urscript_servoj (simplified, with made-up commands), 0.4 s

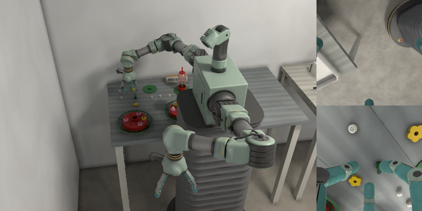R joints 54 77 -73 80 -119 85 -41, 400 -582 74, -1 1 -100, -95 -32 0, 37, tips 0 -27 147, 23 13 147, -23 13 147. L joints 5 110 -1 128 -101 98 -84, 303 421 317, 0 0 -100, 0 -100 0, 142, tips 0 82 147, 71 -41 147, -71 -41 147. Torso joints 486. Base. Camera 474 1263 1352, -11 -79 -61, -99 15 -2
right: servoj([0.9477, 1.3398, -1.2707, 1.3937, -2.0755, 1.4815, -0.7159])
right: rq_move(189)
right: set_thumb([0.000, -0.027, 0.147])
right: set_index([0.023, 0.013, 0.147])
right: set_middle([-0.023, 0.013, 0.147])
left: servoj([0.0856, 1.9145, -0.0098, 2.2379, -1.7704, 1.7056, -1.4639])
left: rq_move(0)
left: set_thumb([0.000, 0.082, 0.147])
left: set_index([0.071, -0.041, 0.147])
left: set_middle([-0.071, -0.041, 0.147])
set_torso([0.486])
set_base([0.000, 0.000, 0.0000])

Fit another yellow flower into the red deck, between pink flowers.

right: servoj([0.9258, 1.3082, -1.2689, 1.0066, -1.9451, 1.4416, -1.1832])
right: set_thumb([0.000, -0.026, 0.147])
left: servoj([0.0837, 1.9150, -0.0087, 2.2372, -1.7703, 1.7053, -1.4641])
set_base([0.000, 0.000, -0.0001])
